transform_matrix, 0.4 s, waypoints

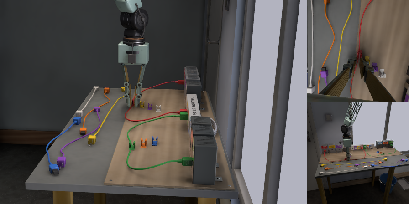R 567 633 831, 0 0 -100, 100 -2 0, 15. Base. Camera 729 -1161 1330, -4 96 -27, 100 5 3
matrix: 0.020 1.000 0.000 0.567 1.000 -0.020 -0.002 0.633 -0.002 0.000 -1.000 0.831; gripper: 0.015
base: 0.000 0.000 0.000

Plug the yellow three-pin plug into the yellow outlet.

matrix: 0.020 1.000 0.000 0.562 1.000 -0.020 -0.003 0.607 -0.003 0.000 -1.000 0.873; gripper: 0.036
